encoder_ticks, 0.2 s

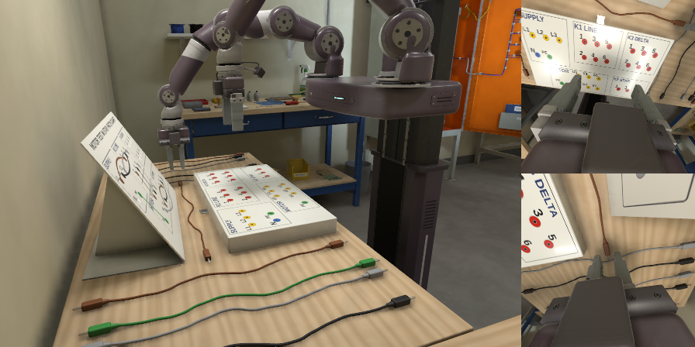R joints 6 67 14 62 1 38 -97, 559 -242 893, 0 1 -100, 100 0 0, 24. L joints -34 32 18 92 0 38 34, 413 -45 1050, 0 0 -100, 0 -100 0, 94. Torso joints 833. Base. Camera 635 876 1210, -29 -90 -31, -95 32 -3
2119,2807,2204,2755,2056,2476,949,24,1664,2410,2254,3100,2046,2476,2433,94,833,0,0,2048

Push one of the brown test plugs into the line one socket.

2116,2833,2199,2732,2056,2472,941,24,1665,2410,2254,3100,2047,2476,2432,94,833,0,0,2048
